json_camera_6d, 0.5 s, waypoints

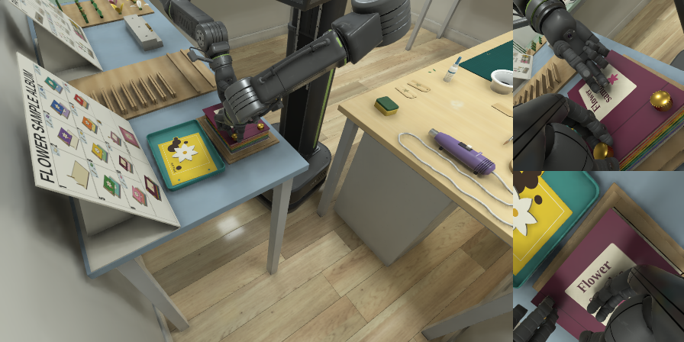R -58 -175 773, 49 79 -37, -12 48 87, 18, tips 13 24 104, 20 55 105, 5 54 105, -8 34 56, -18 33 50. L -55 -93 739, 1 65 76, 49 66 -56, 14, tips 15 -25 104, 21 -48 105, 5 -55 105, -9 -36 47, -18 -35 43. Base. Camera 1368, 1 -64 -77
{"right": {"position": [-0.058, -0.175, 0.773], "rotation": [-0.864, 0.379, -0.331, -0.119, 0.484, 0.867], "gripper": 0.018, "thumb": [0.013, 0.024, 0.104], "index": [0.020, 0.055, 0.105], "middle": [0.005, 0.054, 0.105], "ring": [-0.008, 0.034, 0.056], "little": [-0.018, 0.033, 0.050]}, "left": {"position": [-0.055, -0.093, 0.739], "rotation": [0.870, -0.380, 0.314, 0.493, 0.662, -0.565], "gripper": 0.014, "thumb": [0.015, -0.025, 0.104], "index": [0.021, -0.048, 0.105], "middle": [0.005, -0.055, 0.105], "ring": [-0.009, -0.036, 0.047], "little": [-0.018, -0.035, 0.043]}, "base": [0.000, 0.000, 0.000]}

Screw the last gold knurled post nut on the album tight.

{"right": {"position": [-0.059, -0.172, 0.776], "rotation": [-0.866, 0.378, -0.328, -0.114, 0.490, 0.864], "gripper": 0.022, "thumb": [0.013, 0.025, 0.104], "index": [0.020, 0.055, 0.105], "middle": [0.005, 0.064, 0.106], "ring": [-0.008, 0.034, 0.056], "little": [-0.018, 0.033, 0.050]}, "left": {"position": [-0.057, -0.093, 0.739], "rotation": [0.094, -0.766, 0.636, 0.996, 0.077, -0.056], "gripper": 0.029, "thumb": [0.013, -0.020, 0.104], "index": [0.019, -0.065, 0.104], "middle": [0.005, -0.060, 0.105], "ring": [-0.009, -0.033, 0.054], "little": [-0.018, -0.033, 0.048]}, "base": [0.000, 0.000, 0.000]}
